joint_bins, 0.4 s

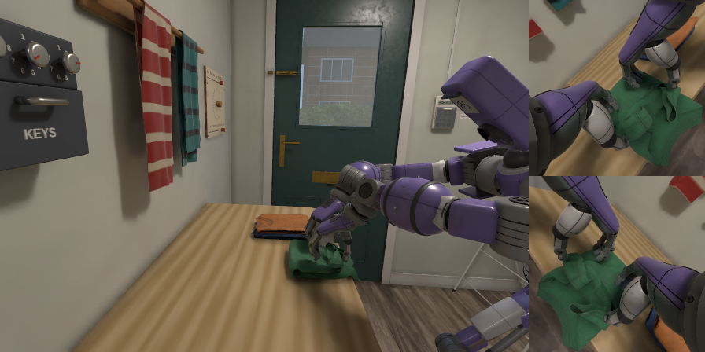R joints 108 34 -74 95 59 -69 39, 605 -58 56, -5 2 -100, 93 37 -4, 58, tips 15 10 124, 21 83 125, 4 83 125, -13 84 121. L joints 123 34 -93 95 66 -60 47, 605 50 63, -4 -2 -100, -93 36 3, 58, tips 15 -10 124, 21 -83 125, 4 -83 125, -13 -84 122. Torso joints 336. Base. Camera 760 788 449, 5 -98 -21, -100 -6 2

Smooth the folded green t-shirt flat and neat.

133 123 125 115 145 129 107 154 128 128 128 128 128 128 128 128 128 128 128 128 129 122 129 115 146 127 102 154 128 128 128 128 128 128 128 128 128 128 128 128 128 128 128 128
